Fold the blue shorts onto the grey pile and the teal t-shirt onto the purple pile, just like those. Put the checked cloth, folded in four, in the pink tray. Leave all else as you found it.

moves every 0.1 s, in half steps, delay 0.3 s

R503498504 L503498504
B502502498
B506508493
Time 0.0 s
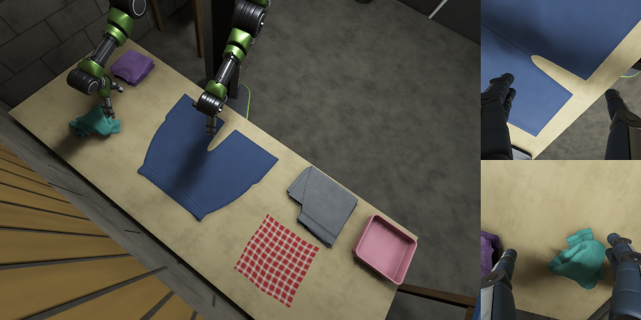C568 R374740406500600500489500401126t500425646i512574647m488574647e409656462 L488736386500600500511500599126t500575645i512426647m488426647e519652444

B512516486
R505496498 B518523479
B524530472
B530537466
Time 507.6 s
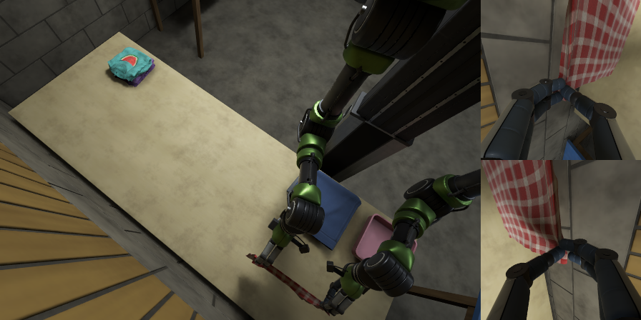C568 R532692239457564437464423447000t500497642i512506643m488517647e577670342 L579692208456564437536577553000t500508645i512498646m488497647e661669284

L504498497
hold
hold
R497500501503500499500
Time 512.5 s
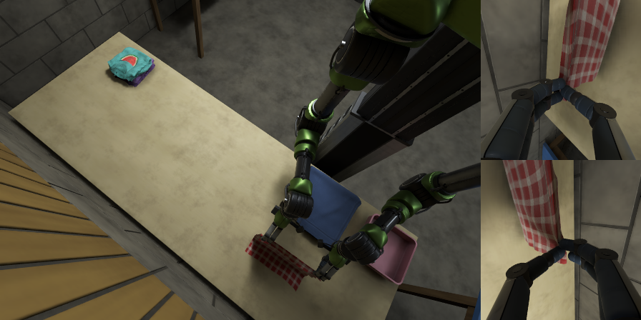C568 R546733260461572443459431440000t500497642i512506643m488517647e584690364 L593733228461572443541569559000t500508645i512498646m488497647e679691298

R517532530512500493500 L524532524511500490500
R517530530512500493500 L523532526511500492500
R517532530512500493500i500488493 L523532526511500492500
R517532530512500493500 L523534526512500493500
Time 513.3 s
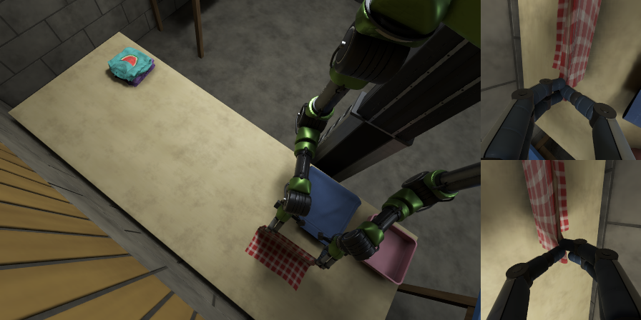C568 R552743269468582453454443432000t500497642i512506643m488517647e585690366 L599743237468582452546558568000t500508645i512498646m488497647e681691299

hold
hold
R498502504502500501500
hold
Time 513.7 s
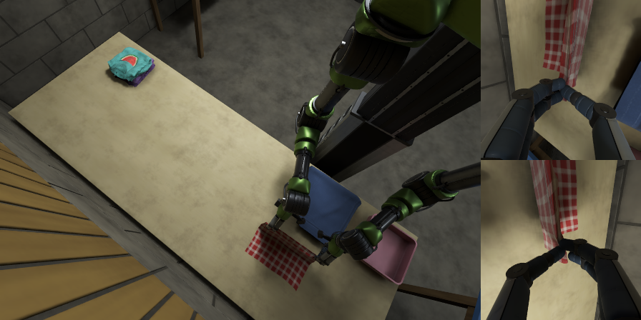C568 R554747271470585456452447430000t500497642i512506643m488517647e585690367 L601747239470585456547553570000t500508645i512498646m488497647e681691299

L504500500
hold
R496502503503500499500 L504502497501500498500
R493506497 L499508493502500496500
R489512490505500498500 L495512487504500495500
R484518483508500497500 L491518478507500494500
R482522478510500494500 L486522473508500493500
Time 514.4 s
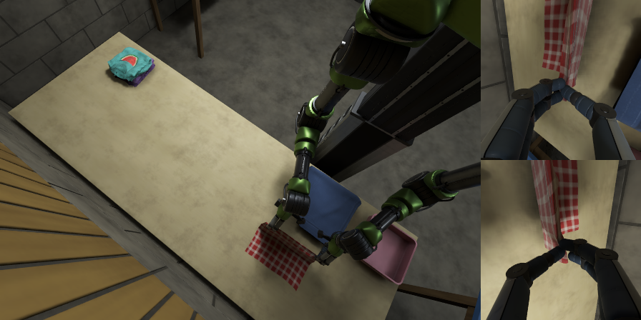C568 R554747271470585457452447430000t500497642i512506643m488517647e585690366 L601747239471585456548553570000t500508645i512498646m488497647e681691299

R479522475510500494500 L485524471508500493500
R479524475510502494500 L487524472510500494500
R480524477512502493500 L486524473511498492500
R482526478512500493500 L488526474513498491500
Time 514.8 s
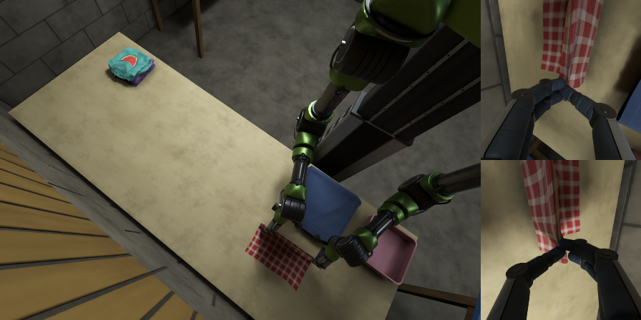C568 R551750267473588460451452427000t500497642i512506643m488517647e583691359 L598751235473588460550548572000t500508645i512498646m488497647e674691295

R482526478512500493500 L488528474511500490500
R481528480512500493500 L488528474513500491500
R481528480513500491500 L488528474513500491500
R481528480515500492500 L488526474513500491500
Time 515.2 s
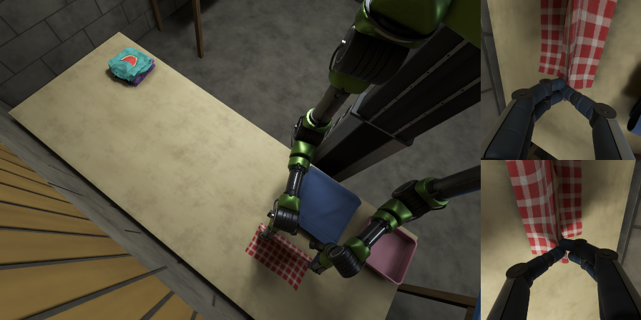C568 R548755263477591466449459424000t500497642i512506643m488517647e580691350 L595755231477591466551541576000t500508645i512498646m488497647e667690289

R482528478515500492500 L489528477514500489500
R483528481516500490500 L489528477514500489500
R483528481516500490500 L490530475514498489500
R483528481516502490500 L488530474515500487500
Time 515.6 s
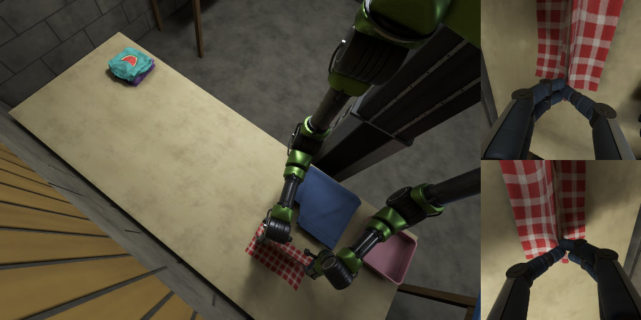C568 R545760259482595474447468421000t500497642i512506643m488517647e576690340 L592760227482595473554532578000t500508645i512498646m488497647e659689282

R483528479516502490500 L488530474517500488500
R484526482516500490500 L491526478514500489500
R484520486512500493500 L493520481512498493500
R490512493509500495500 L497512488508500493500
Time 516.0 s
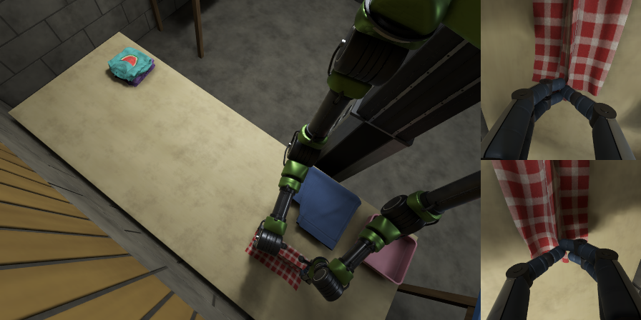C568 R543765255488598483445479419000t500497642i512506643m488517647e571687329 L589765223489598482555521581000t500508645i512498646m488497647e649685273

R494506499 L503506495504500495500
R496502503503500499500
hold
R498498504 L504498500
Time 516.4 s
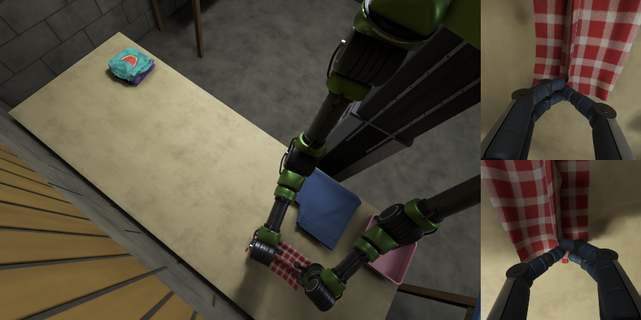C568 R541768253492599488444486418000t500497642i512506643m488517647e568684321 L588768220493599488556514582000t500508645i512498646m488497647e643681267

hold
R496500503 L504500497
R496502500503500499500 L504504497503500499500
R494506499505500498500 L503508495504500497500
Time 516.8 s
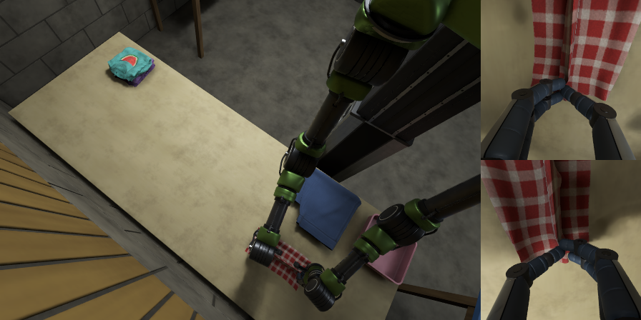C568 R541769253492599488444486418000t500497642i512506643m488517647e568684321 L588768221493599488556514582000t500508645i512498646m488497647e643681267

R493510497506500496500 L499512493507500494500
R492514494509500495500 L498514490508500493500
R492516494509500495500 L496514489508498493500
R492514494509500495500 L500514491507498494500
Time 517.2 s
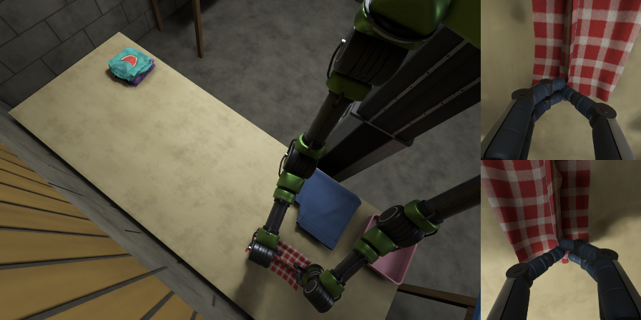C568 R541770252493599490444488418000t500497642i512506643m488517647e567682318 L588770220494599490556512582000t500508645i512498646m488497647e641679265

R493510497506500496500 L501510494506500496500
R496504500 L504506497
R498502504503500499500
hold
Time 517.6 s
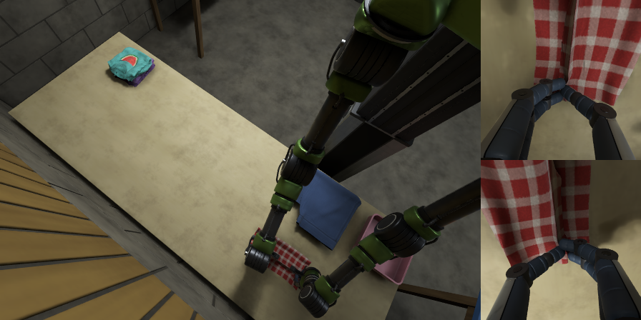C568 R540772250496600495444494417000t500497642i512506643m488517647e563678311 L586773218497600494556507583000t500508645i512498646m488497647e634673258

R498498504
hold
hold
R496498503t500478504i500516504m500503500 L504498497t500478488i500514492m500516491
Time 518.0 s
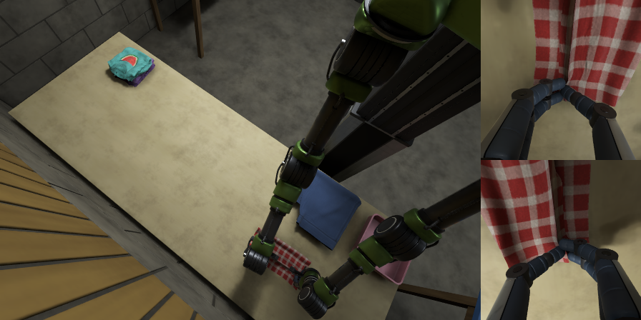C568 R540773250497600496444495417000t500497642i512506643m488517647e562677309 L586773218497600495556506582000t500508645i512498646m488497647e633672257

R496498500t500475505i500519505 Lt500492494i500502497m500503496
Rt500476504i500519505m500502500 L502496496t500508499i500488500m500489499
R497498496t500494501i500506502 L499496497t500514501i500483501m500484500
R497496496t500503500i500499500 L498496495t500516502i500482502m500483502
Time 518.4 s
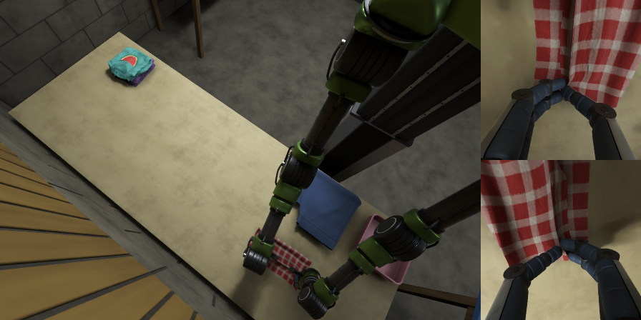C568 R539773250497600496444495417018t500482645i512516646m488519647e562677309 L587773218498600495556506582000t500507645i512497646m488496646e633671256

R497496496t500506499i500496499 L499498497t500509501i500490501m500490501
R499498497 L499496497t500503500i500497500m500497500
R499498497 L499496497t500499500
R499496497 L499496497t500499500
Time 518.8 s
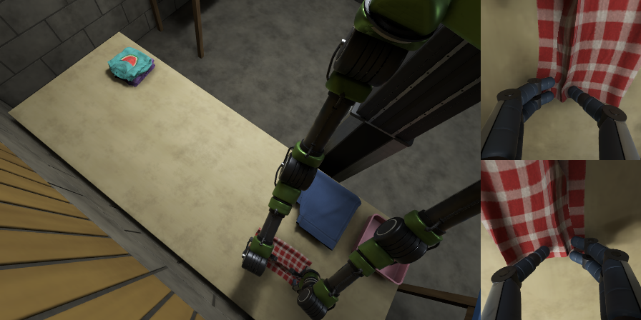C568 R538773249497600496444495417027t500477646i512522647m488520647e561676308 L586773217498600495556506582025t500522645i512480647m488480647e631670255

R499496497 L499496497
hold
R500498500
hold
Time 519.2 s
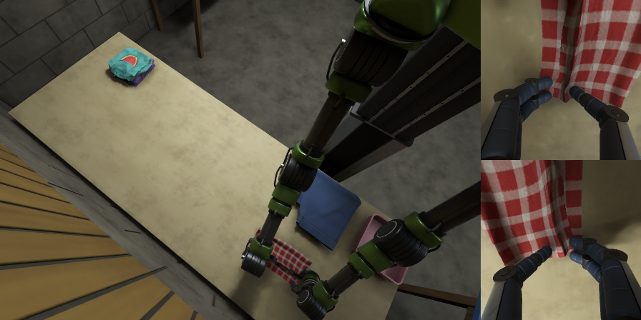C568 R538773249497600496444495417024t500479646i512520647m488520647e561675306 L585773216498600495556505582024t500521645i512480646m488480646e630668253

hold
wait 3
L503496504
L505496504
hold
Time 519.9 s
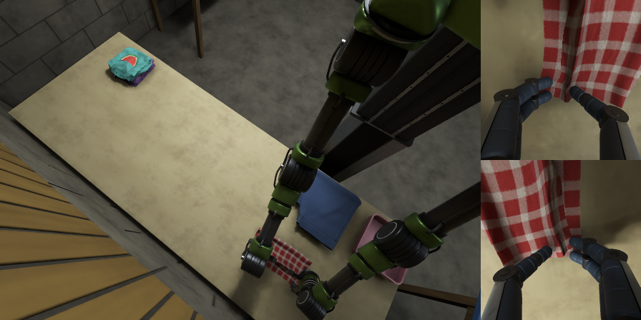C568 R538773248497600496444495417024t500479646i512520647m488520647e561675306 L585773216498600495556506582024t500521645i512480646m488480646e629667253

hold
hold
hold
R501494503497500501500 L504492502497500501500
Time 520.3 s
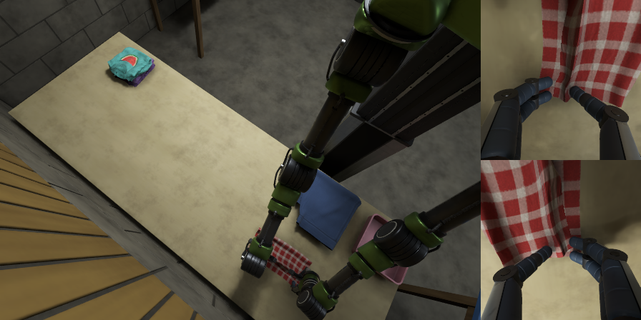C568 R538773248497600496444495417024t500479646i512520647m488520647e561675306 L586773216498600495556505582024t500521645i512480646m488480646e630668254

R501488503495500502500 L505488504496500503500
R502484505494500504500 L508484506494500504500
R503484508493500506500 L508484506493500506500
L506488505
hold
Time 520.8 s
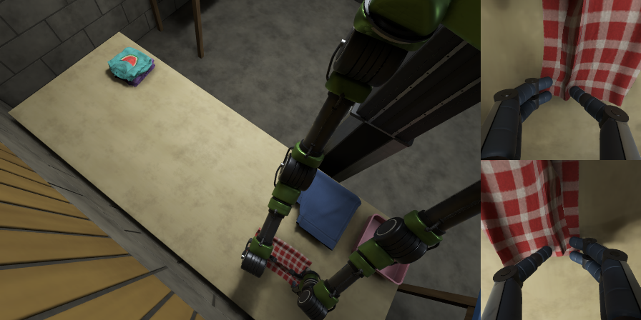C568 R538771248496600494444493417024t500479646i512520647m488520647e562677309 L586771216496600493556508582024t500521645i512480646m488480646e634672257

L502496501
hold
hold
R501496503
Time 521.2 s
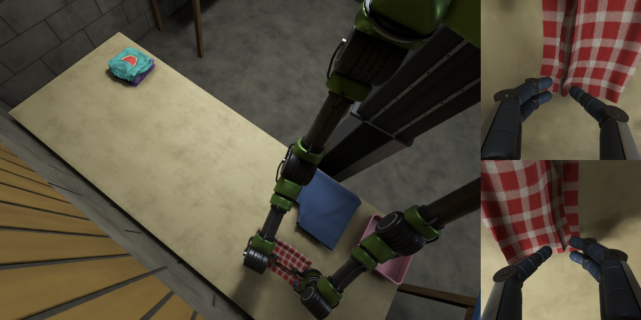C568 R538770249494599492444490417024t500479646i512520647m488520647e563679312 L586770217495599491556510582024t500521645i512480646m488480646e637675260

Re500506500 Le500506500
Re502518505 Le503518504
Re503528508 Le508530506
Re504532506 Le508534506
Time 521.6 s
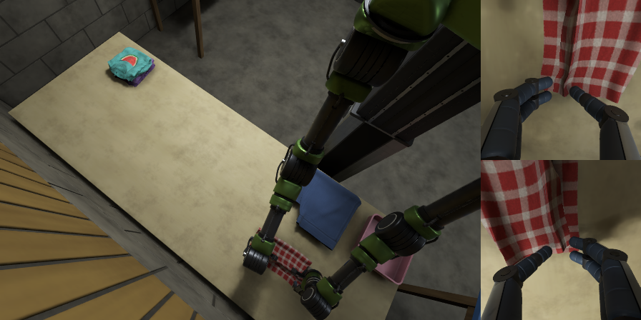C568 R538770249494599492444490417024t500479646i512520647m488520647e563679312 L586770216495599491556510582024t500521645i512480646m488480646e637676260

hold
R502498501
hold
hold
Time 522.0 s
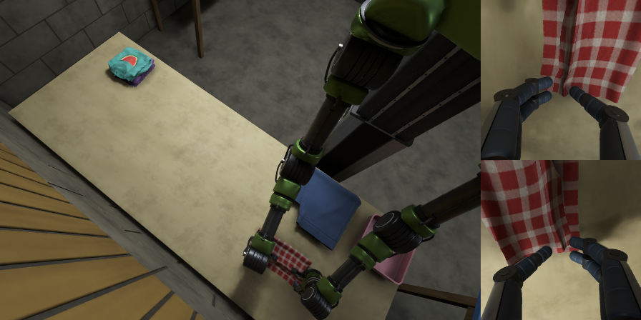C568 R538770249494599492444490417024t500479646i512520647m488520647e564685314 L587770216495599491556510582024t500521645i512480646m488480646e639681262

hold
Rt500501500i500499500m500499500
R502500501t500503499i500498499m500498499 L502500505t500495500i500505500m500504500
R504500502500502500500t500509497i500493498m500493498 L503500508
R505500503501502498500t500502499i500498499m500498499 L504500511m500504500
R507498503t500507498i500494499m500494499 L504500511503500499500t500498499
R507498503t500499501i500500501m500500501 L505500509t500493497i500505498m500505498
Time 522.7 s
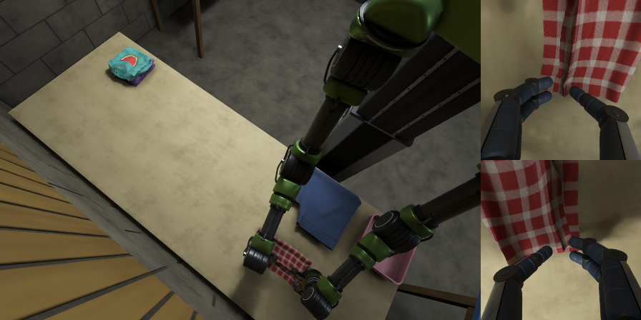C568 R538770249494599492444490417021t500480645i512519646m488519646e564685314 L587770217495599491556510582020t500519645i512482647m488481646e639682262

Rt500505499i500496499m500496499 L503500508t500498500i500501500m500501500
R505500503t500496502i500502501m500503501 L504500506t500496499i500504499m500503499
Lt500494498i500505498m500505499
Ri500503501 Lt500503501i500498501m500499501
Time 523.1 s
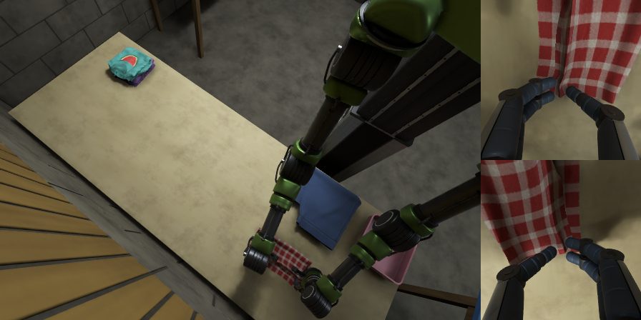C568 R539770249495600492444491418012t500485644i512515646m488514646e564685314 L587770218495600492556509582010t500513644i512486646m488486645e640682263

hold
hold
hold
hold
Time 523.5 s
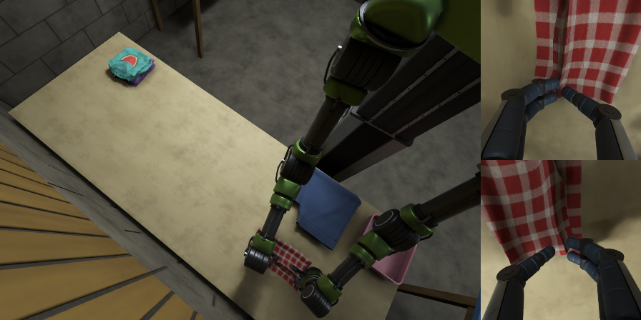C568 R539770249495600492444491418017t500482645i512516646m488517646e565685314 L587770219495600492556509582007t500512644i512488646m488487646e640682263

L500498500
hold
hold
hold
R499502502503500499500 L501504503503498499500
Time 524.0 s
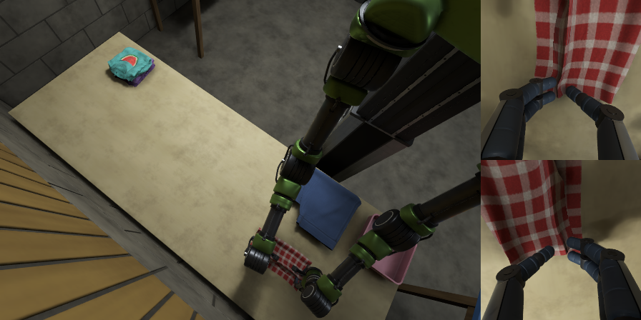C568 R539770249495600492444491418018t500482645i512517646m488517646e565685314 L587770219495600492556509582013t500516645i512485647m488485646e640682263

R499506502504500497500 L501508503504498497500
R500510500506500496500 L502512501506500496500
R502512501504500495500 L500512500506500496500
R502512501506500496500 L501510498506500496500e476482476
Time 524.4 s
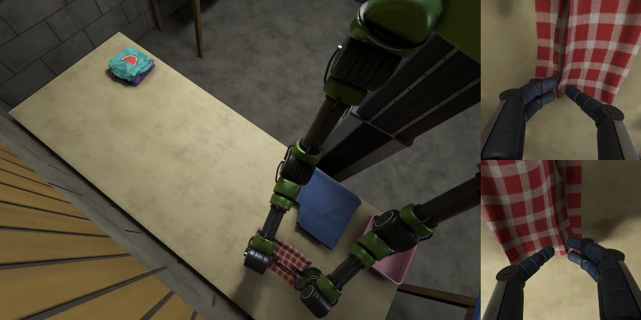C568 R539771249495600494444492418018t500482645i512517646m488517646e564684313 L587771219496600493556508583013t500516645i512485647m488485646e639681262

R501510503504500495500 L502510501e479484479
Le487490485
hold
L503500504500500500500
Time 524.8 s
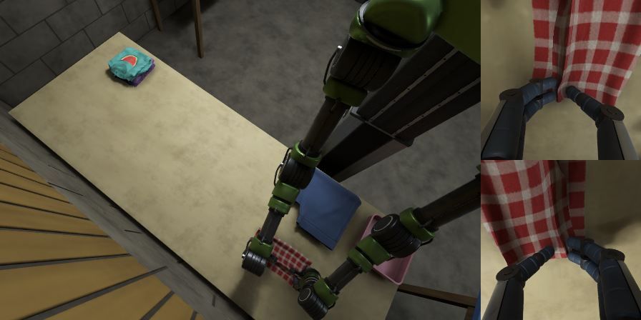C568 R539773249498600497443497418018t500482645i512517646m488517646e562682309 L587774218498600497556503583013t500516645i512485647m488485646e635679258

Lt500501501
hold
Rt500495500i500505500m500505500 L502500501t500506501i500495500m500495500
R501500498t500489500i500509500m500509500 L499502497t500517500i500485499m500487500
R497500496t500488500 L498502495t500520500i500487500m500487500
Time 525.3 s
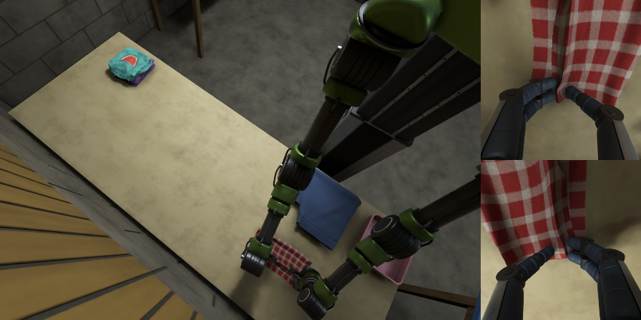C568 R539774249499600497443497418018t500482645i512517646m488517646e562682309 L587774218499600497556503583013t500515645i512485647m488485646e635678258

R496500494t500489500 L496502494t500519500
R496500494502500501500 L496502494t500513500
R498500495 L497502492500500500500t500509500i500499500
R497500496 L497502492t500505501
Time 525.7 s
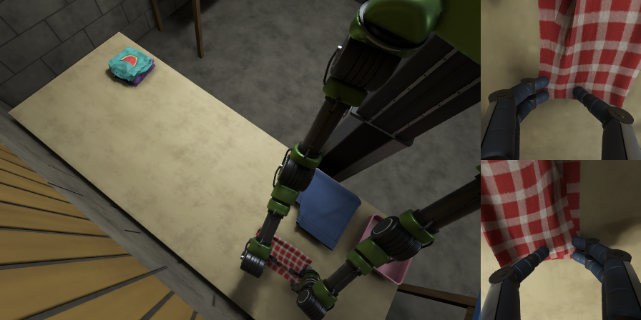C568 R539774249499600497443497418035t500473645i512524646m488524646e561681308 L586774218499600497556503583038t500529645i512473646m488474647e634677257

R499500497t500503500i500497500m500497500 L500502496500500500500t500502501
Rt500511498i500492498m500492498 Lt500498501
Rt500502500i500501500m500501500 L502502501t500496501
Rt500502500i500498500m500498500 Lt500494501
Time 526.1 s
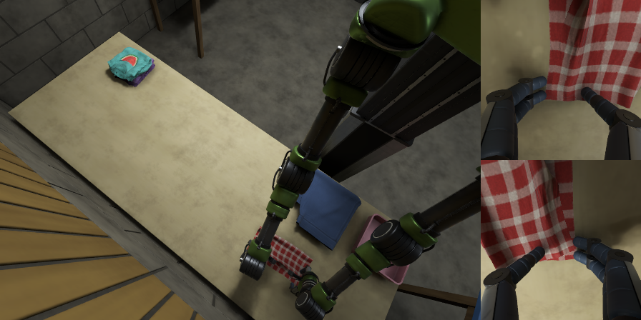C568 R538774248499600498443498418040t500468645i512525646m488525646e560679305 L585774216499600498556502583050t500539645i512472647m488471647e630672253

Rt500506499i500494499m500494499 L502502501t500493501
Lt500493500
Rt500507499i500493499m500493499 Lt500493500
Lt500494500
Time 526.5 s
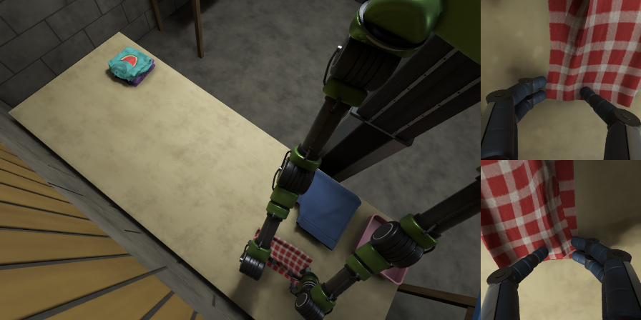C568 R538774247499600498443498418030t500474644i512521646m488521646e560679305 L585773216499600499556502583046t500535646i512472647m488471647e629672252

Rt500501500 Lt500495500
Rt500499501i500499501m500500501
Rt500498501i500500501
R499494502497500501500t500498501i500501501m500501501 L502498501496500503500
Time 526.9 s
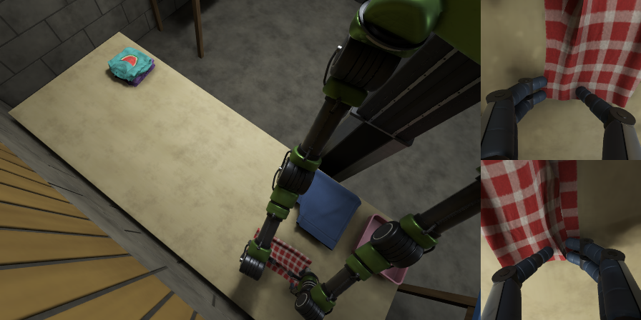C568 R538774247499600498443498418016t500481643i512514645m488514645e560679305 L585773216499600499556502583040t500529646i512472647m488471647e629672253

R501482503490500506500 L502486501489500508500
R503472504484500510500t500499501 L503476504483500512500t500499499
R505464504481500511500t500497501i500508501m500507501 L506466507481502513500t500501499
R504468506484500510500t500494501i500511501m500511501 L506468507483502512500t500502500
hold
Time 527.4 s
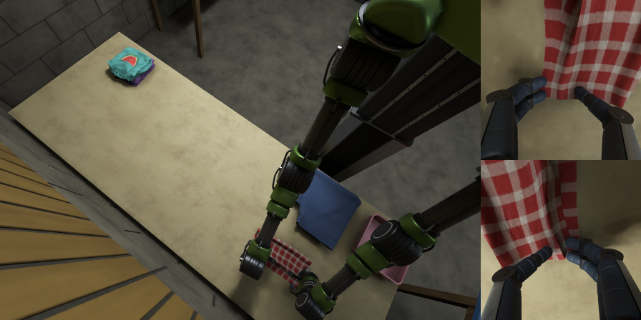C568 R537773247497600495443494418019t500479644i512515646m488515646e563683310 L585773215497600496556505583039t500527646i512472647m488471647e635678258

Lt500502500
Lt500501500
hold
L502498501
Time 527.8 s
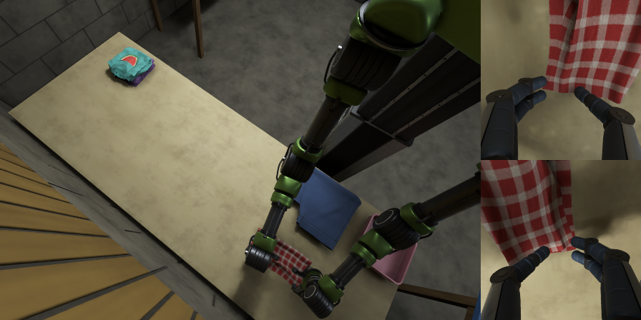C568 R538768248491599487444484419034t500474646i512525647m488525647e566687317 L585768216491599487556516581040t500529645i512472647m488471647e641684265

R504496502500504500500t500505500i500494500m500494500 L504496506499496502500t500495500i500505500m500505500
R504492500498510499500 L506494511499488502500
R503490493497520496500t500502500i500498500m500498500 L506490520500478504500t500495500i500505500m500505500
R501488487495532496500t500506498i500495498m500495498 L509486528501468507500t500495500i500505500m500505500
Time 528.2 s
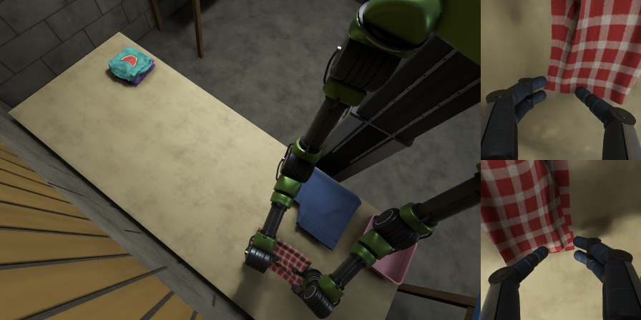C568 R537768247491599487444484419036t500473646i512526647m488526647e566687317 L585768216491599487556516581041t500529645i512472647m488472647e642684265

R501486483495540496500t500502500i500499500m500498500 L511486534502462510500t500498500i500502500m500502500
R503484484495542496500i500499500 L510484536502458510500t500490497i500508498m500508498
R503482484494542495500 L510484536502458510500t500497499i500502499m500502499
R503484484494542493500 L512484536500458509500t500492497i500507498m500507498
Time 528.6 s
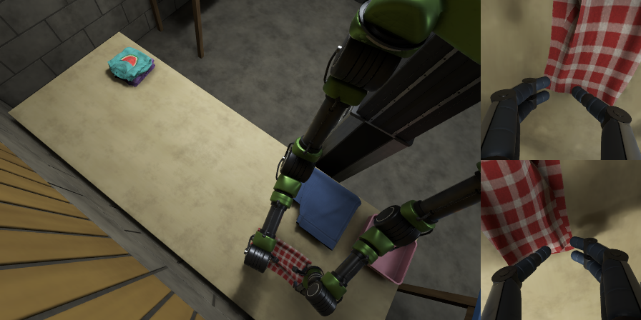C568 R538767246491599487433484427024t500479645i512520646m488520646e565686317 L586767219490598486543517588028t500523645i512478647m488478647e647688269

R503484484494542493500 L512486536499458511500t500504502i500498501m500498501
R504484482494542493500 L510486536501458512500t500504502
R504484482495542496500 L510484536501458512500
R504484482495544496500 L510484536502458510500
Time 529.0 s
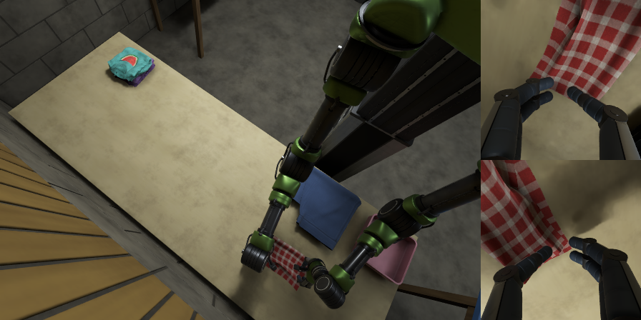C568 R538764243491599486416485448024t500479646i512520647m488520647e564687318 L588764225488598483518519597016t500516643i512483645m488483645e655692277

R506484483496544494500 L507486537502458510500
R513488482499542493500 L498490537503458508500
R521492479503542493500 L490494535506458505500
R529496476505542494500 L481496535509460504500
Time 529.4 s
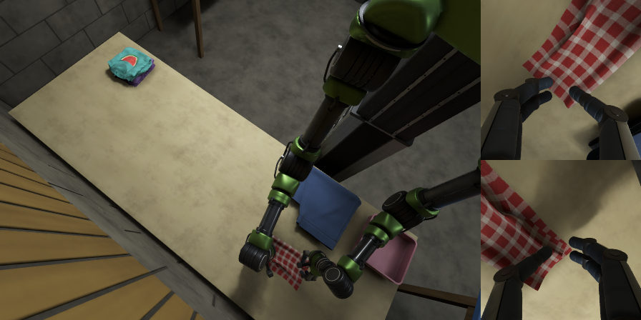C568 R539761239490599486405487472024t500479646i512520647m488520647e565687319 L589761231487597481491518598024t500521645i512480646m488480646e662694284

R533498476508542493500 L478498534509460504500
R535498477509540491500 L475498535509460504500
R535498477509540491500 L475500535510458502500
R535498477509540491500 L475498535510460502500
